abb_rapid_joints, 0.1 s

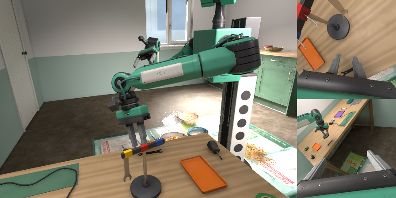R joints 48 23 -36 129 -124 80 31, 511 5 272, 42 75 -50, 75 -60 -27, 110. L joints 94 61 -107 80 79 -92 -112, 594 564 85, -16 33 -93, 72 -60 -34, 33. Torso joints 585. Camera 629 1113 430, -12 -94 -33, -99 14 -3
T_ROB_R: MoveAbsJ [47.9,22.6,-36.3,128.6,-123.9,79.6,30.8], vmax, fine, tool0;
T_ROB_R: g_MoveTo 110.0;
T_ROB_L: MoveAbsJ [94.2,61.1,-107.4,79.6,79.4,-92.1,-112.4], vmax, fine, tool0;
T_ROB_L: g_MoveTo 33.0;
Set_torso [584.8];

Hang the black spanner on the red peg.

T_ROB_L: MoveAbsJ [93.7,63.3,-106.1,82.2,81.8,-90.4,-120.6], vmax, fine, tool0;
